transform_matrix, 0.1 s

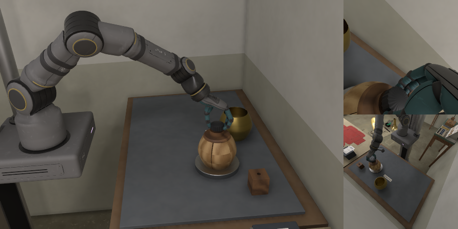R 595 41 172, 0 0 -100, 97 -24 0, 35, tips 13 14 104, 19 62 105, 3 62 105. Base. Camera 425 -871 694, 2 89 -46, 100 -6 -5
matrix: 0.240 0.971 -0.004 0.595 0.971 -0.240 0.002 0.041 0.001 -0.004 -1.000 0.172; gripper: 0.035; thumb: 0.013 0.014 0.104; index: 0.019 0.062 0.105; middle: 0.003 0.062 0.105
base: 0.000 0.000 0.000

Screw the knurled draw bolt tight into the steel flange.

matrix: 0.736 0.677 0.006 0.596 0.677 -0.736 -0.007 0.038 0.000 0.009 -1.000 0.172; gripper: 0.020; thumb: 0.015 0.029 0.102; index: 0.018 0.051 0.103; middle: 0.003 0.056 0.104
